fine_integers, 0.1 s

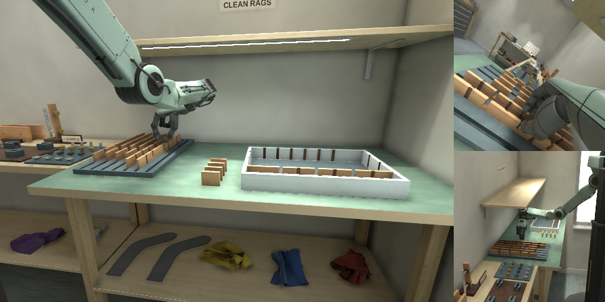R 352 511 84, -25 14 -96, -83 49 29, 16, tips 19 38 149, 31 74 150, 8 73 150, -13 48 79. Base. Camera 255 -464 295, 35 89 -28, 93 -37 -2
35151,51096,8355,14745,-25799,-3731,1600,1910,3842,14893,3070,7373,15018,813,7331,14956,-1318,4791,7917,0,0,0

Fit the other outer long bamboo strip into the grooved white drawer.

35196,51138,7807,14713,-25851,-3802,1636,1918,3762,14887,3068,7376,15016,815,7324,14958,-1316,4765,7904,-1,0,-2
